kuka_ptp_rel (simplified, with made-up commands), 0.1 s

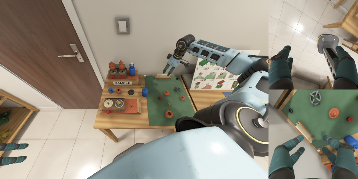R joints 101 89 -104 99 -95 76 74, 450 -498 154, 19 -4 -98, -43 90 -12, 49, tips 19 -32 131, 19 32 131, -19 32 131, -19 -32 131. L joints 141 98 -117 139 -76 110 -45, 292 330 259, 0 0 -100, 0 -100 0, 112, tips 19 66 131, 19 -66 131, -19 -66 131, -19 66 131. Torso joints 703. Base. Head -28 53. Camera 118 -36 593, 53 -29 -80, -47 -88 0

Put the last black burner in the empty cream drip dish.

R: PTP_REL {A1 -1.19, A2 -0.42, A3 -0.37, A4 -3.56, A5 0.97, A6 -1.94, A7 1.19}
R: GRIP(48.9)
